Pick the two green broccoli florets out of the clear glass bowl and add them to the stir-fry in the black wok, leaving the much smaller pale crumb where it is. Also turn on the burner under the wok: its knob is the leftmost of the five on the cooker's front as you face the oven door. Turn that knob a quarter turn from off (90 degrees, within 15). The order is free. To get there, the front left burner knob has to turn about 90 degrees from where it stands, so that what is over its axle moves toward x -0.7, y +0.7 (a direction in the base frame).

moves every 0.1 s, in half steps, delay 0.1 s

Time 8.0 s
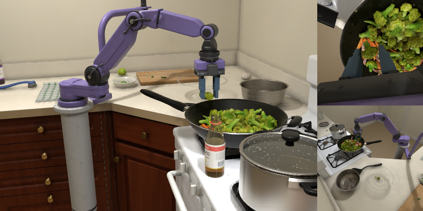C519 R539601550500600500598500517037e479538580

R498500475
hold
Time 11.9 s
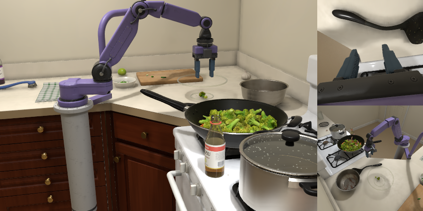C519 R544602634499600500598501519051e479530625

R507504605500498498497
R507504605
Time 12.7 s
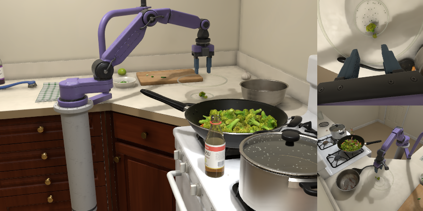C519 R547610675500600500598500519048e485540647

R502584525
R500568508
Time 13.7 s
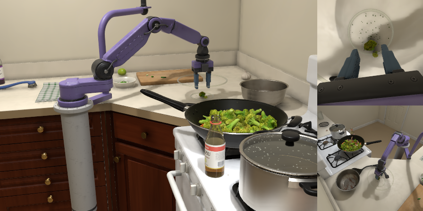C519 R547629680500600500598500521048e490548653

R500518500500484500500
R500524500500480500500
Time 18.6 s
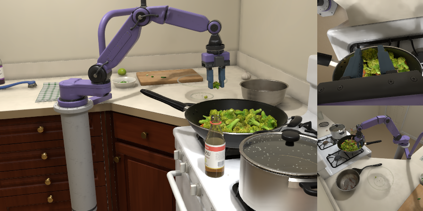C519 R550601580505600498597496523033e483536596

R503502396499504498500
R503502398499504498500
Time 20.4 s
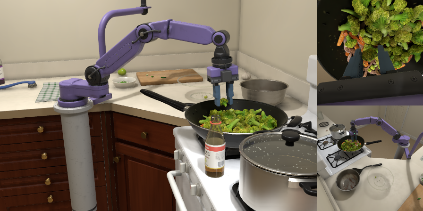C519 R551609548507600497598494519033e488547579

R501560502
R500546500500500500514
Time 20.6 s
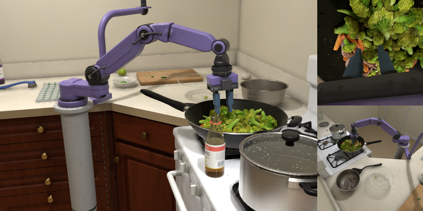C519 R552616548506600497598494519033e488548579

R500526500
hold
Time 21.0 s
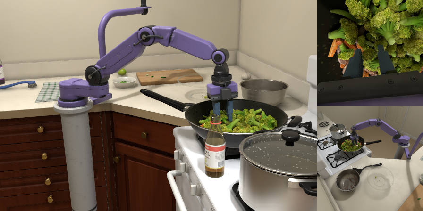C519 R552621548507600497598494519033e489549579

hold
hold
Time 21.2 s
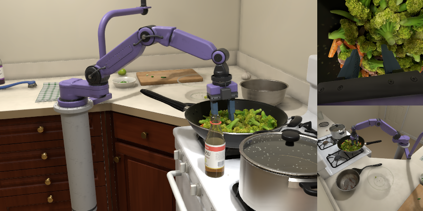C519 R552621548507600497598494519047e489549579

hold
hold
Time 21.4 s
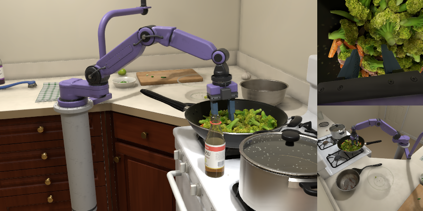C519 R552621548507600497598494519047e489549579

hold
R500476500
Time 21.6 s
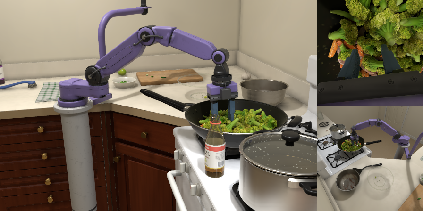C519 R552621548507600497598494519047e489549579

R498450500
R490424498502504499500
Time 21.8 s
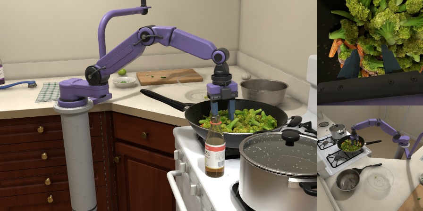C519 R552617548507600497598494519047e488548579

R478412499507506496500
R453428497517512490500
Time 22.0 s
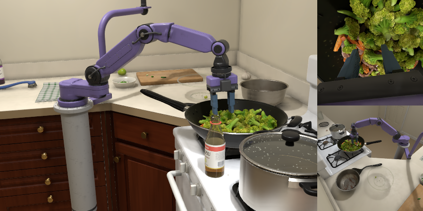C519 R550608548507600499598493517047e485544579

R434452494522518485500
R423480493525520483500
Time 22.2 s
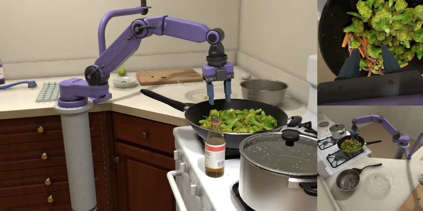C519 R544601547512599505599487511047e477537578

R423500495527520484500
R421508493527520484500
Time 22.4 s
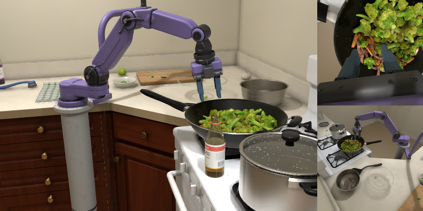C519 R536600547519597514598480502047e468531577

R421510493527520484500
R421512493527520484500
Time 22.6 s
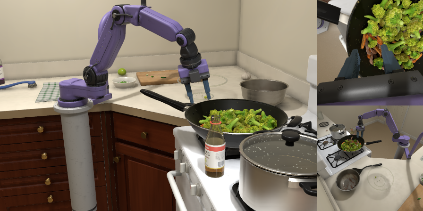C519 R529600546525595520597475494047e464529577

R421510493527520484500
R425510494527520484500
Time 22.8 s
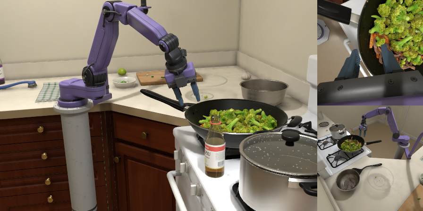C519 R520602545533590527594470484047e457526575

R429514495526520486500
R433518496526520486500
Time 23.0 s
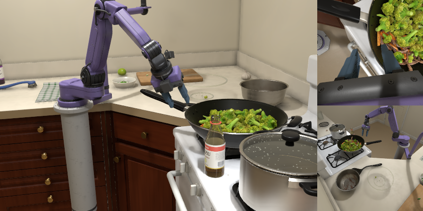C519 R510603545543584534589466471047e448524573

R441522496527520484500
R449528498527520484500
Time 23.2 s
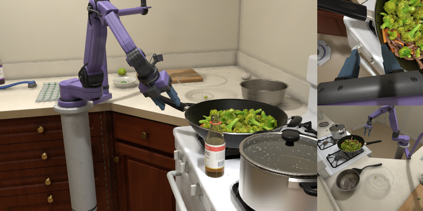C519 R503605544551577538584464460047e444524569

R455532499527520484497
R463536501527520484497
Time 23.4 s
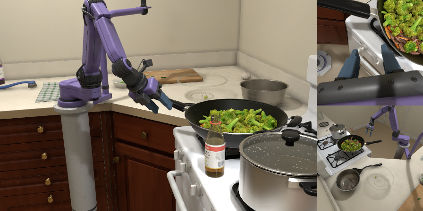C519 R498608544559569542578463450047e442525565

R470542503525520483500
R477548502525520483500
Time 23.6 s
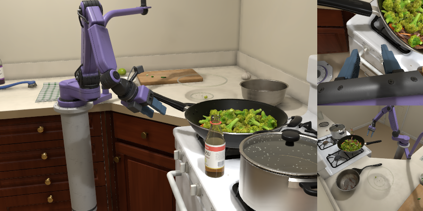C519 R494613544567561543572464441044e440527559

R483552504527520484500
R488554505527520484500
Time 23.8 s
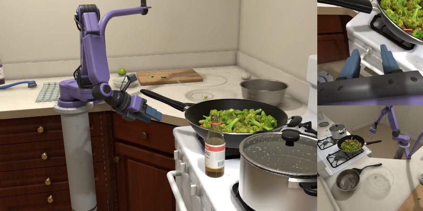C519 R491618544574552543564465432044e439532551

R490556506524520485496
R490558506524520485500
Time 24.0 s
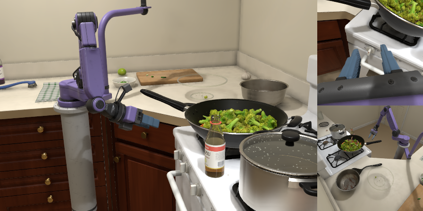C519 R490624545580543542556469424040e438539543

R493558504527520484500
R493558504527520484500
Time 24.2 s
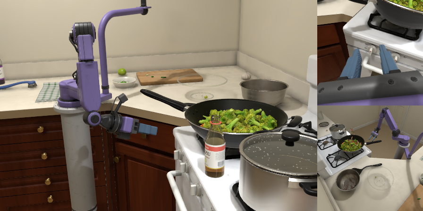C519 R489631545586534539548474417040e437548535

R491558504525520483500
R491558502525520483500
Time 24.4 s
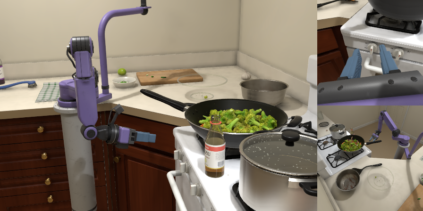C519 R488637546590524535540480411040e436559528

R491558502527520484496
R491556502524518485500
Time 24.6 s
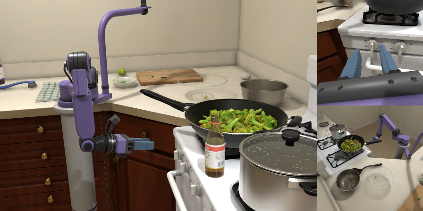C519 R488642546593517531534484407040e435565526

R491552502522518487500
R493540502517514490500
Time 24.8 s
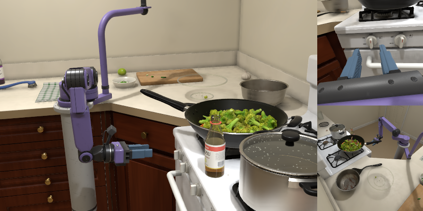C519 R486650546597506524525493403040e432582521

R496526501512510493500
R498514501
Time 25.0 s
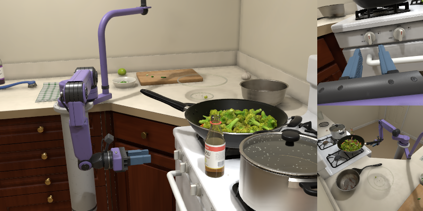C519 R486654546598501520520498402036e431588520

hold
hold
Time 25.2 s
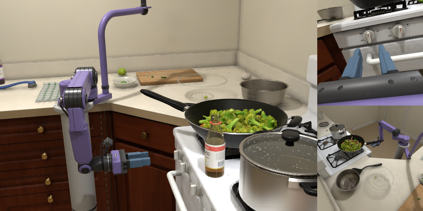C519 R486655547598500518518500402036e431589520

hold
hold
hold
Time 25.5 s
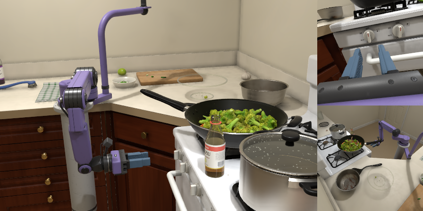C519 R486655547598500518518500402036e431589520

hold
hold
R499500498
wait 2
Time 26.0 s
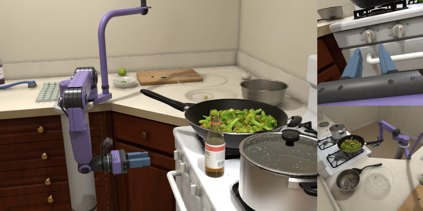C519 R485655546598500519519500402036e431589520

hold
R517500504
R539500510502500500497
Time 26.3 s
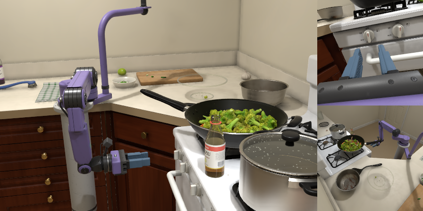C519 R486655546598500518518500402036e432589521

R558500514
R568500515
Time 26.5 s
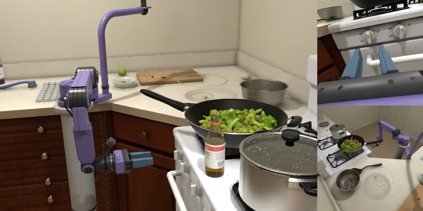C519 R489655547598500519519500402036e435589522

R566500516
R554500514
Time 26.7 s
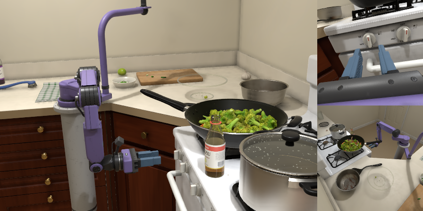C519 R499655550598500519519500402033e448588526

R545500509
R539500508
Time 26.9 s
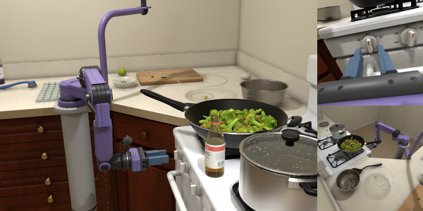C519 R504655551598500519519500402033e454588529

R531500508
R525500506
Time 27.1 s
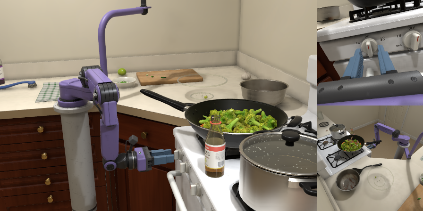C519 R509655552598500519519500402033e457588531

R516500502
R506500501
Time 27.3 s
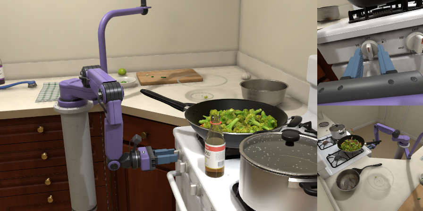C519 R511655552598500519519500402033e459588532

hold
R500500500500500498466
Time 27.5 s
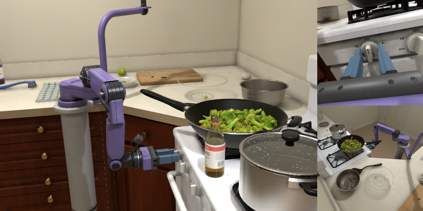C519 R511655552598500519519500402033e460588532

hold
R500500500500500500500
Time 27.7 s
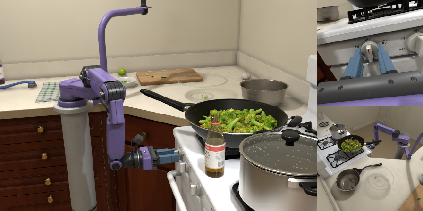C519 R512655552598499519519500402033e460588532

hold
hold
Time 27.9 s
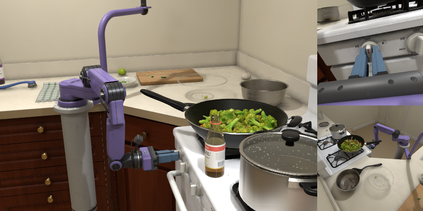C519 R511655553598500519519500402009e460588532

hold
hold
hold
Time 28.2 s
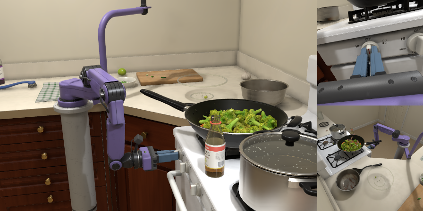C519 R511655553598500518518500402009e460588532

R500500498482500498500
R500500498463500493500
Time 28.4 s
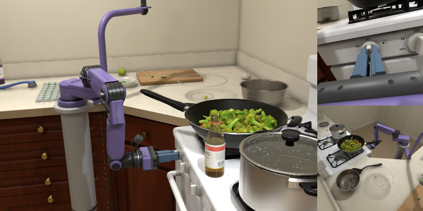C519 R511655553598500518518499402009e460588532

R500500498443498490500
R500500498427498486500
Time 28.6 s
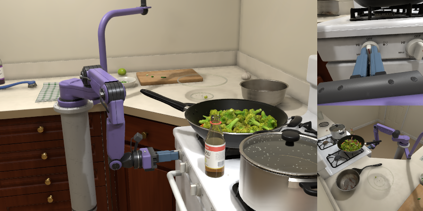C519 R511655553598500518517476405009e460588533

R500500498419498484500
R500500498414498483500
